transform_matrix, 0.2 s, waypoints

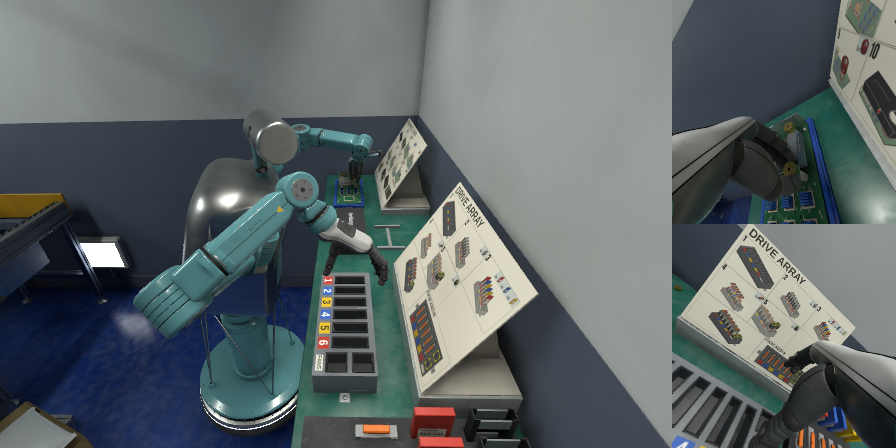R 339 -419 241, 0 0 -100, 94 -35 0, 96, tips 15 -12 123, 21 106 124, 4 106 125. L 542 469 65, 0 0 -100, 22 -98 0, 19, tips 15 -29 124, 24 -63 126, 6 -63 126. Base. Camera 221 -966 701, 13 85 -52, 99 -17 -3
right matrix: 0.348 0.937 0.002 0.339 0.937 -0.348 -0.001 -0.419 0.000 0.002 -1.000 0.241; gripper: 0.096; thumb: 0.015 -0.012 0.123; index: 0.021 0.106 0.124; middle: 0.004 0.106 0.125
left matrix: 0.976 0.216 -0.002 0.542 0.216 -0.976 -0.002 0.469 -0.002 0.002 -1.000 0.065; gripper: 0.019; thumb: 0.015 -0.029 0.124; index: 0.024 -0.063 0.126; middle: 0.006 -0.063 0.126
base: 0.000 0.000 0.000

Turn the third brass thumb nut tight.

left matrix: 0.993 0.121 -0.002 0.542 0.121 -0.993 -0.002 0.469 -0.002 0.002 -1.000 0.064; gripper: 0.001; thumb: 0.015 -0.033 0.124; index: 0.023 -0.057 0.126; middle: 0.006 -0.057 0.126
